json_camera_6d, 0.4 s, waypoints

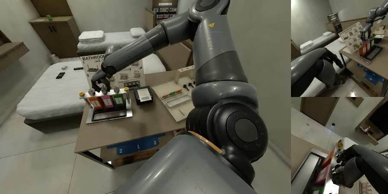R -247 -44 572, 0 67 74, -100 -4 4, 39, tips 17 19 123, 26 75 125, 6 74 125, -13 40 66. L -629 64 294, 34 58 74, -15 81 -57, 12, tips 17 -26 124, 25 -67 125, 6 -44 75, -13 -40 66. Base. Head -38 48. Camera 566, 0 -67 -74
{"right": {"position": [-0.247, -0.044, 0.572], "rotation": [-0.056, 0.740, -0.670, -0.998, -0.042, 0.037], "gripper": 0.039, "thumb": [0.017, 0.019, 0.123], "index": [0.026, 0.075, 0.125], "middle": [0.006, 0.074, 0.125], "ring": [-0.013, 0.040, 0.066]}, "left": {"position": [-0.629, 0.064, 0.294], "rotation": [0.929, -0.082, -0.360, -0.150, 0.808, -0.570], "gripper": 0.012, "thumb": [0.017, -0.026, 0.124], "index": [0.025, -0.067, 0.125], "middle": [0.006, -0.044, 0.075], "ring": [-0.013, -0.040, 0.066]}, "base": [0.000, 0.000, 0.000], "head": [-0.662, 0.837]}

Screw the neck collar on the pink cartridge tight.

{"right": {"position": [-0.246, -0.046, 0.574], "rotation": [0.522, 0.632, -0.572, -0.853, 0.391, -0.345], "gripper": 0.039, "thumb": [0.017, 0.019, 0.123], "index": [0.026, 0.075, 0.125], "middle": [0.006, 0.074, 0.125], "ring": [-0.013, 0.040, 0.067]}, "left": {"position": [-0.628, 0.064, 0.295], "rotation": [0.929, -0.082, -0.360, -0.150, 0.807, -0.572], "gripper": 0.012, "thumb": [0.017, -0.026, 0.124], "index": [0.026, -0.066, 0.125], "middle": [0.006, -0.043, 0.075], "ring": [-0.013, -0.040, 0.066]}, "base": [0.000, 0.000, 0.000], "head": [-0.662, 0.837]}
